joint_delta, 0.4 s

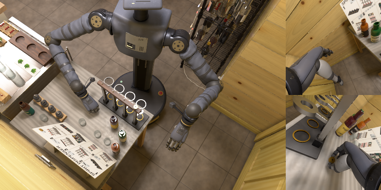R joints 36 59 -70 109 67 -37 -19, 420 -181 16, 0 0 -100, 46 89 0, 12, tips 15 27 125, 16 64 126, 6 43 74, -10 40 66, -21 39 59. L joints 25 54 -8 113 57 -84 10, 520 340 242, 0 0 -100, -97 26 0, 96, tips 15 12 123, 21 -106 124, 4 -106 125, -13 -107 122, -28 -104 102. Torso joints 740. Base. Camera 885 224 1463, -41 -8 -91, -29 96 4

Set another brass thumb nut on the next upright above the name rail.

R500500500500500500500488t501522493i503479492m500500498r500500497l500500498 B500500500
